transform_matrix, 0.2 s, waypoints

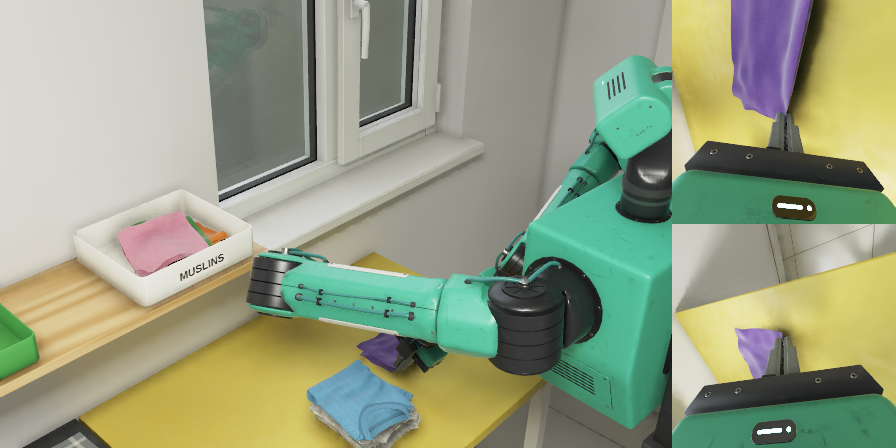R 467 -178 805, 47 0 -88, -88 -1 -47, 2. L 467 72 807, 47 1 -88, -88 0 -47, 2. Base. Camera -458 1077 1907, 65 -58 -49, -67 -75 0
right matrix: 0.007 -0.882 0.470 0.467 -1.000 -0.007 0.002 -0.178 0.002 -0.470 -0.882 0.805; gripper: 0.002
left matrix: -0.001 -0.883 0.470 0.467 -1.000 0.003 0.005 0.072 -0.006 -0.470 -0.883 0.807; gripper: 0.002
base: 0.000 0.000 0.000

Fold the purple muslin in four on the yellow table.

right matrix: 0.007 -0.882 0.472 0.460 -1.000 -0.007 0.002 -0.178 0.001 -0.472 -0.882 0.803; gripper: 0.000
left matrix: -0.001 -0.882 0.471 0.460 -1.000 0.004 0.006 0.072 -0.007 -0.471 -0.882 0.805; gripper: 0.000
